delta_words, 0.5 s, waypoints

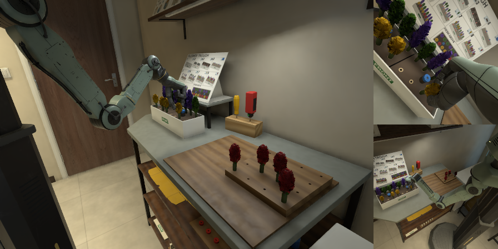R -67 282 1052, 13 98 -16, 75 0 67, 24, tips 20 26 149, 20 83 150, 8 54 76, -13 52 68. Base. Camera 446, -3 35 93, 100 8 0

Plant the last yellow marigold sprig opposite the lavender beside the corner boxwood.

R right 5 up 32 near 10 open 12t500492500i500509500m500499505r500497505 B500500500
